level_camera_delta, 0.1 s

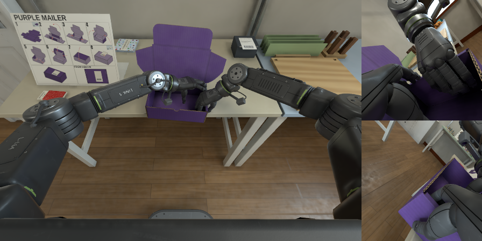R 101 523 401, -2 100 0, -99 -2 -11, 5, tips 13 34 103, 18 53 105, 4 51 104, -10 51 101, -23 50 92. L 56 489 463, 36 92 15, -86 39 -33, 81, tips 13 10 103, 18 -93 103, 4 -96 103, -10 -89 102, -24 -87 86. Base. Head 0 55. Camera 1373, 0 82 57, 100 0 0

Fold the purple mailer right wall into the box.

R500503501500500500495t499509497i500497500m500498500r500499500l500500500 L499511501497500504495t500499500i500510504m499516504r500499500l500500499 B500500500
